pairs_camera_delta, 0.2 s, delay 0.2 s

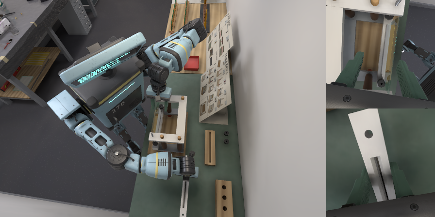R 128 365 948, 10 52 85, 98 9 -17, 32. L -17 -4 882, 2 72 70, -97 -17 19, 55. Base. Camera 1084, -9 -52 -85

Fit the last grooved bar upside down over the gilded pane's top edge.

R: position x=+16 y=-92 z=-68 rotation rx=+12.2 ry=+3.5 rz=+1.5 grip=-32 | L: position x=+48 y=-31 z=-82 rotation rx=-26.8 ry=-1.4 rz=+18.0 grip=+1
